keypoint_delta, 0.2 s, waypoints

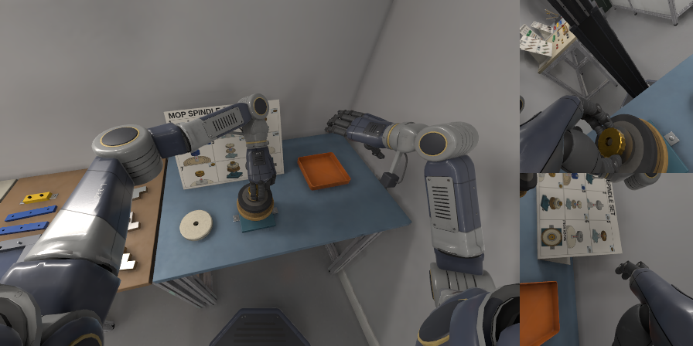R 276 377 449, 20 78 59, -82 -20 54, 96, tips 15 -36 106, 21 130 107, 4 130 108, -13 131 104, -31 125 83. L -14 481 351, 0 100 0, -18 0 98, 32, tips 15 -22 124, 24 -70 125, 6 -68 124, -10 -40 63, -21 -39 57. Base. Head 0 49. Camera 637, 0 75 66, 100 0 0

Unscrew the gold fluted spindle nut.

R500500500t499500500i500500500m500500500r500499500l500500500 L499500499498500485503500516t504463487i497522493m499518493r500500498l500500498 B500500500 E500500
